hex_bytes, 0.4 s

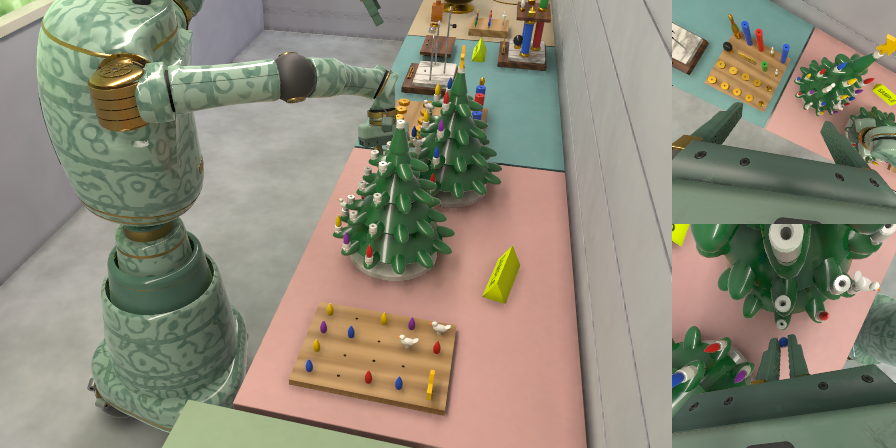R 116 778 1275, 8 95 -29, -96 0 -29, 12. L 100 497 1593, 50 87 -1, 0 -1 -100, 110. Base. Camera 901, 0 59 81, 100 1 0

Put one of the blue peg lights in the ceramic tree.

8997F98847F47FD82DEF7800800800800800800000800800800
